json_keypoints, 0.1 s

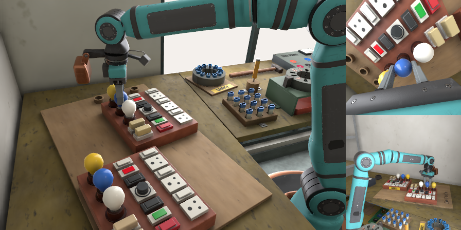R 701 -306 114, 0 1 -100, 14 99 0, 44. Base. Camera 747 477 568, -23 -80 -56, -97 26 3
{"arm": {"points": [701.3, -306.7, 233.6, 696.2, -337.5, 113.5, 705.1, -274.6, 113.8]}, "base": [0.0, 0.0, 0.000]}

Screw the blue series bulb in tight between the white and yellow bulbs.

{"arm": {"points": [701.5, -305.9, 232.4, 681.4, -329.7, 112.5, 721.1, -282.6, 112.3]}, "base": [-0.1, -0.2, 0.000]}
